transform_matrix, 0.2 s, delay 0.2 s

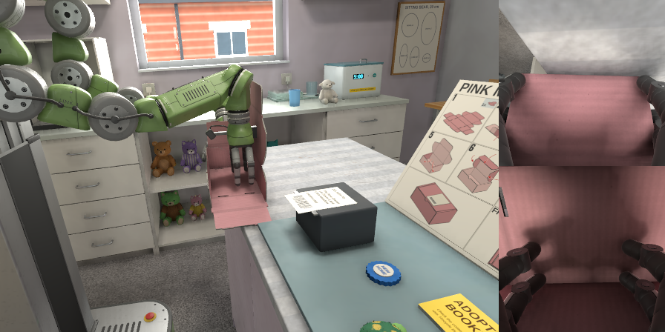R 523 -38 879, 0 0 -100, 0 100 0, 79, tips 19 -48 147, 18 47 147, -18 48 146, -18 -47 147. L 498 96 880, 0 -70 -72, 100 0 0, 110, tips 19 62 149, 18 -64 148, -18 -80 142, -18 77 144. Base. Camera 441 -850 1208, 12 93 -35, 99 -15 -5
right matrix: -1.000 0.003 0.000 0.523 0.003 1.000 0.000 -0.038 0.000 0.000 -1.000 0.879; gripper: 0.079; thumb: 0.019 -0.048 0.147; index: 0.018 0.047 0.147; middle: -0.018 0.048 0.146; ring: -0.018 -0.047 0.147
left matrix: -0.002 1.000 0.003 0.498 0.718 0.004 -0.696 0.096 -0.696 0.001 -0.718 0.880; gripper: 0.110; thumb: 0.019 0.062 0.149; index: 0.018 -0.064 0.148; middle: -0.018 -0.080 0.142; ring: -0.018 0.077 0.144
base: 0.000 0.000 0.000

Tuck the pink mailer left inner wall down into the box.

right matrix: -1.000 0.002 0.000 0.512 0.002 0.999 0.037 -0.046 0.000 0.037 -0.999 0.917; gripper: 0.050; thumb: 0.019 -0.031 0.145; index: 0.018 0.024 0.144; middle: -0.018 0.024 0.144; ring: -0.018 -0.026 0.144
left matrix: -0.004 1.000 0.002 0.499 0.719 0.004 -0.694 0.093 -0.694 -0.002 -0.720 0.879; gripper: 0.095; thumb: 0.018 0.056 0.150; index: 0.018 -0.049 0.150; middle: -0.018 -0.070 0.146; ring: -0.018 0.064 0.149
base: 0.000 0.000 -0.001
